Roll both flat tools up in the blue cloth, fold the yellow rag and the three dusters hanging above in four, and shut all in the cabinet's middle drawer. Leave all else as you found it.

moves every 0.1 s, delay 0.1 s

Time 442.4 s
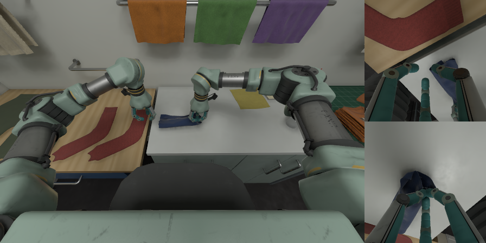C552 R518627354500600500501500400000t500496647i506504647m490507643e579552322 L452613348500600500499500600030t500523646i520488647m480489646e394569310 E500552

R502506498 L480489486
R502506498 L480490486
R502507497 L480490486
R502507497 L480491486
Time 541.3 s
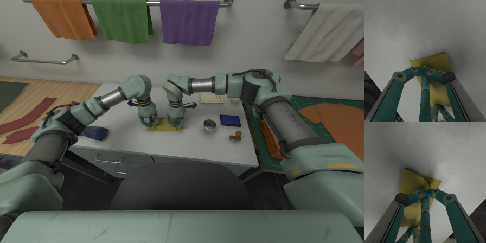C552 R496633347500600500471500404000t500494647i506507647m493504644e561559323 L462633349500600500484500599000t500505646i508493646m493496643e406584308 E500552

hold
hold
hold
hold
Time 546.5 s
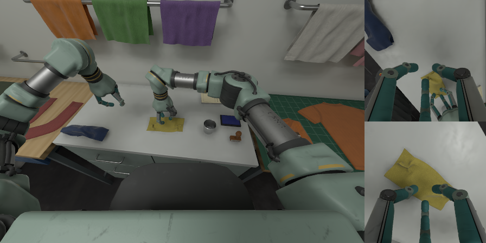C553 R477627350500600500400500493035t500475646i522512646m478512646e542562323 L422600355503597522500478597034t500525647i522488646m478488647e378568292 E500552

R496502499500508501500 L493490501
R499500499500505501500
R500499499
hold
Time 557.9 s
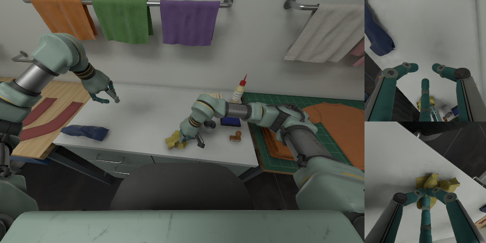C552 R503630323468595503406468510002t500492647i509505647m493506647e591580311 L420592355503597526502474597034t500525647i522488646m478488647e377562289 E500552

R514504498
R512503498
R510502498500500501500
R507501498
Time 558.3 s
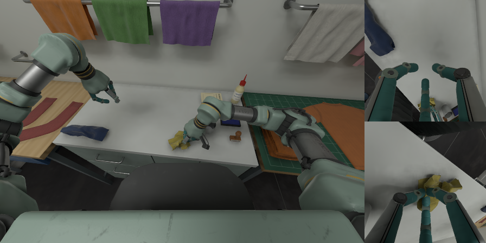C552 R507631323467594503406467510002t500492647i509505647m493506647e595581308 L420592355503597526502474597034t500525647i522488646m478488647e377562289 E500552

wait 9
R501499499
hold
hold
hold
hold
hold
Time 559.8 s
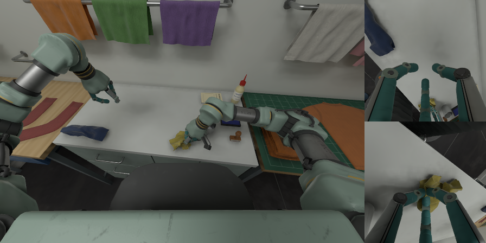C552 R508631323466594503406466510002t500492647i509505647m493506647e597581307 L420592355503597526502474597034t500525647i522488646m478488647e377562289 E500552

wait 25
R500497499
R500494500
R498490500
R496487501500500499500
R494484501
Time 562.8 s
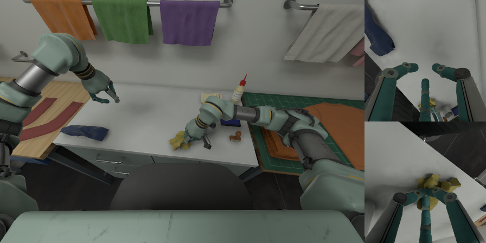C552 R507629323466594503406466510002t500492647i509505647m493506647e596580308 L420592355503597526502474597034t500525647i522488646m478488647e377562289 E500552

R492484502500500498500
R491485502
R490487503500500498500
R490490503500500497500
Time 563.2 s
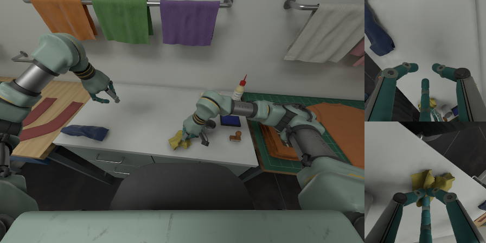C552 R505625324468595503406468510002t500492647i509505647m493506647e593577311 L420592355503597526502474597034t500525647i522488646m478488647e377562289 E500552

R488492504500500496500
R487495504500500494500
R485495505500500494500
R484496505500500493500
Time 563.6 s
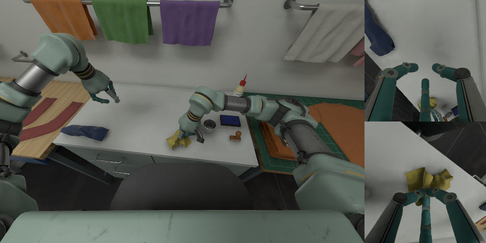C552 R500623326474596503404474510002t500492647i509505647m493506647e585573315 L420592355503597526502474597034t500525647i522488646m478488647e377562289 E500552

R483496505499500493500
R483497505499500494500
R483498505499500494500
R484499505500500494500
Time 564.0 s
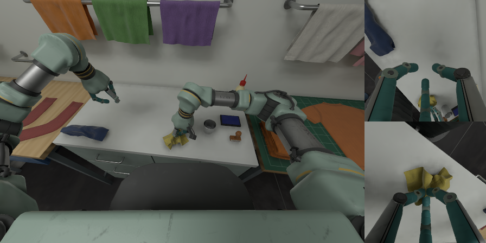C552 R495624331481598502402481511002t500492647i509505647m493506647e576571322 L420593358503597526502474597034t500525647i522488646m478488647e377564293 E500552

R484500505500500494500
R485502505500500495500
R486504504500500495500
R486505504500500495500
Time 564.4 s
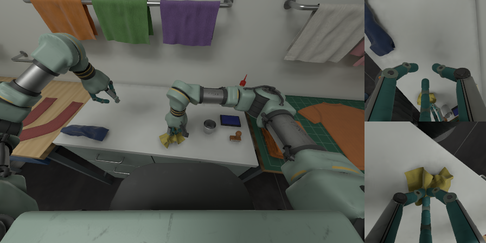C553 R489629330487599501401487511002t500492647i509505647m493506647e566573322 L419597356503597526502474597034t500525647i522488646m478488647e376567290 E500552

R486506504500500495500
R488506504499500495500
R490506503499500496500
R492504502
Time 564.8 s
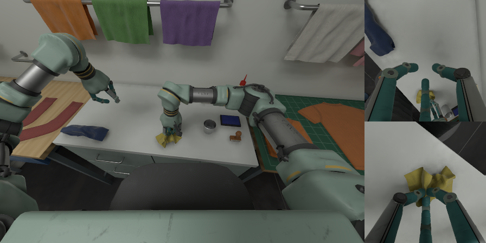C553 R484631332493600501401493511002t500492647i509505647m493506647e558572323 L419597356503597526502474597034t500525647i522488646m478488647e376567290 E500552

R495503501500500498500
hold
hold
hold
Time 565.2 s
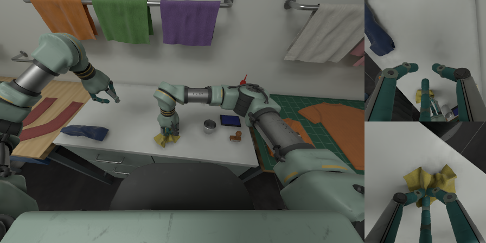C553 R483632332495600500401495511002t500492647i509505647m493506647e556572323 L419597356503597526502474597034t500525647i522488646m478488647e376567290 E500552

R500499500500499500500
R500499501500498500500
R500500503500496500500
R500500505500494499500
R500500507500492499500
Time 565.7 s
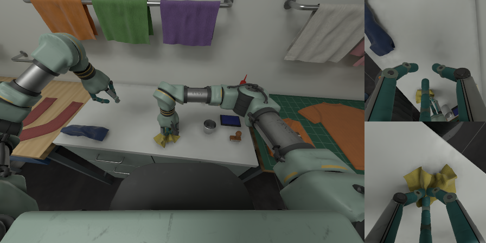C553 R483632333495600500401495509002t500492647i509505647m493506647e555572323 L419597356503597526502474597034t500525647i522488646m478488647e376567290 E500552

R500500508501491499500
R500501509501490499500
R500501509501489499500
R500501510500489499500
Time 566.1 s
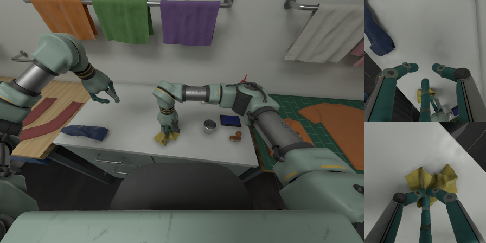C553 R483633336496600500400496500002t500492647i509505647m493506647e554570323 L419597356503597526502474597034t500525647i522488646m478488647e376567290 E500552

R500500510500489498500
R501500511500489498500
R500500511500489498500
R500501511500489499500
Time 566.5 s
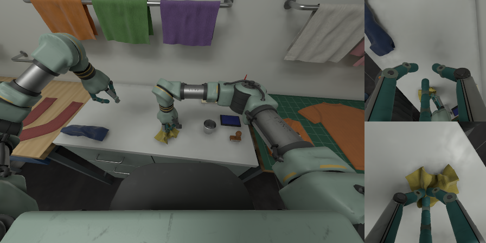C553 R482633340498600500401498486002t500492647i509505647m493506647e551568323 L419597356503597526502474597034t500525647i522488646m478488647e376567290 E500552

R500501511501489499500
R500500511501489499500
R501500511501489499500
R500500511500489500500
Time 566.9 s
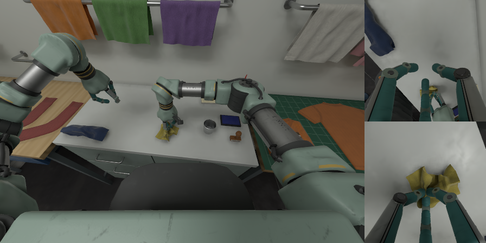C553 R482634344500600500404500473002t500492647i509505647m493506647e549567323 L419597356503597526502474597034t500525647i522488646m478488647e376567290 E500552

R500500511500489500500
R500500512500489500500
R500500512500489500500
R500500512500489500500
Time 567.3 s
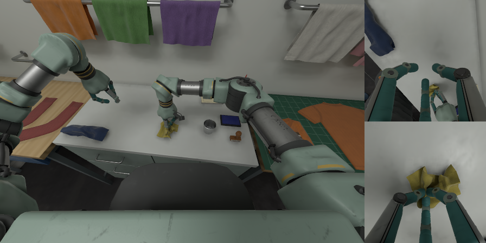C553 R482634348500600500408500462002t500492647i509505647m493506647e547566323 L419597356503597526502474597034t500525647i522488646m478488647e376567290 E500552

R500500512500489500500
R501500512501489500500
R501500512501489500500
R501501512501490500500
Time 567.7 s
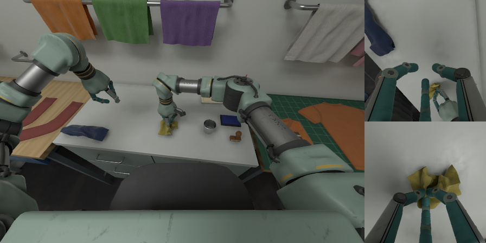C553 R482635352500600500413500450002t500492647i509505647m493506647e545565323 L419597356503597526502474597034t500525647i522488646m478488647e376567290 E500552

R501501511500490501500
R502502510500492501500
R502503508
R502504506500497500500
